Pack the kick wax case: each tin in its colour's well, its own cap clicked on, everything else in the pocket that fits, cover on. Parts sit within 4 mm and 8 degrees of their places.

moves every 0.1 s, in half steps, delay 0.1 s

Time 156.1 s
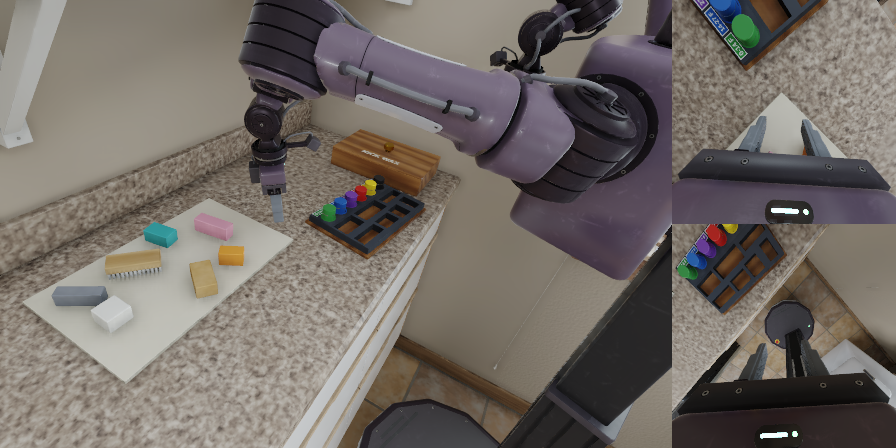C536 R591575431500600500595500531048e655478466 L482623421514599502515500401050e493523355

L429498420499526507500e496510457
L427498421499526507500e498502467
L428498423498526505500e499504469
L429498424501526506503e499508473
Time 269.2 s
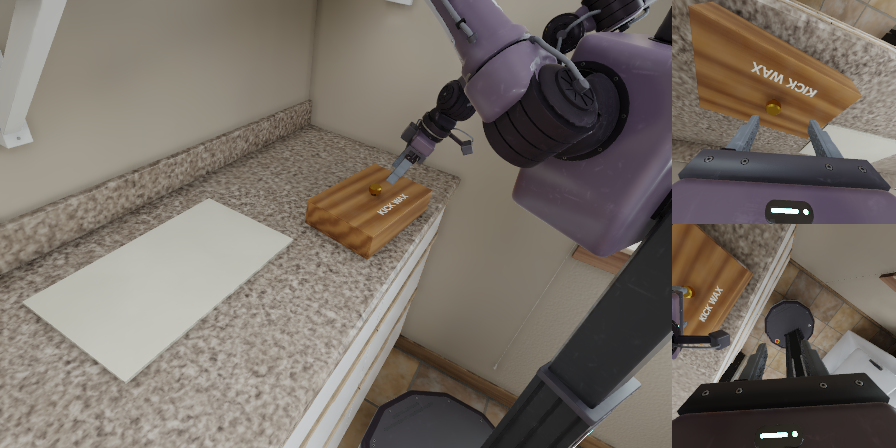C536 R609575445500600500599500512048e678478467 L548607453459590513471500404070e529497415

done
